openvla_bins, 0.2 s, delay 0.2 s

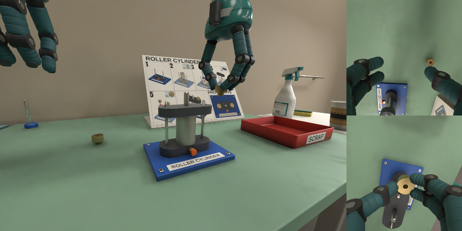R 102 -70 270, -1 97 22, 62 18 -76, 15, tips 0 -17 145, 12 16 146, -12 15 146. L -200 -83 183, -1 98 22, -39 -20 90, 57, tips 0 38 145, 12 -37 146, -12 -36 146. Base. Head 1 13. Camera 141, 0 -98 -22

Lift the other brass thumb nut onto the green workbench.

145 155 140 129 144 132 0 128 129 127 128 127 127 128 127 128 128 128 128 128 128 128 115 128 128 128 128 128 128 128 128 128 128 128 128 128 128
